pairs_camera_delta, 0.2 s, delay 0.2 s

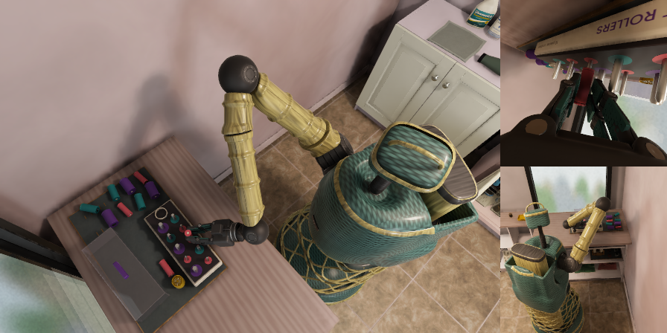R -194 239 1107, -92 14 38, -6 88 -47, 22. Base. Camera 1212, 3 -47 -88

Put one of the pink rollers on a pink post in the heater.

position x=-1 y=+8 z=+15 grip=-10 | base forward=+0 left=+0 turn_left=+0.0
